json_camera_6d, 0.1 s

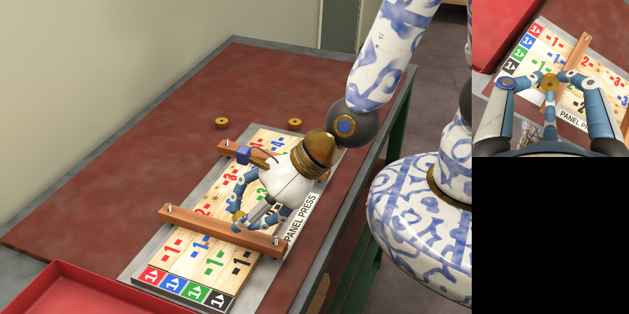R 12 102 889, -61 60 52, 34 -40 85, 26, tips 0 -22 146, 18 10 146, -18 10 146. Base. Camera 722, -3 -81 -58
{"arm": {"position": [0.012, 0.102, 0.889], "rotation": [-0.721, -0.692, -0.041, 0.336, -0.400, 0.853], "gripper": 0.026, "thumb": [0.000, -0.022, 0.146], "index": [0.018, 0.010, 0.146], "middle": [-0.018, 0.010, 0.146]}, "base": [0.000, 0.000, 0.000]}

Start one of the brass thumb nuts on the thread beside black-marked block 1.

{"arm": {"position": [0.016, 0.101, 0.890], "rotation": [-0.502, -0.829, 0.248, 0.643, -0.166, 0.747], "gripper": 0.011, "thumb": [0.000, -0.014, 0.143], "index": [0.008, 0.004, 0.141], "middle": [-0.008, 0.005, 0.142]}, "base": [0.000, 0.000, 0.000]}
